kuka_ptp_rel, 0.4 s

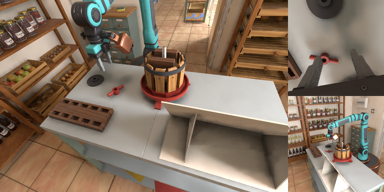R joints 29 1 102 1 77 -91, 587 -289 129, 1 1 -100, -88 47 0, 56. Camera 1179 -123 508, -68 0 -74, 11 99 -10

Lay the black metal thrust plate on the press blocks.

PTP_REL {A1 7.59, A2 2.42, A3 3.57, A4 0.09, A5 -6.02, A6 -6.68}
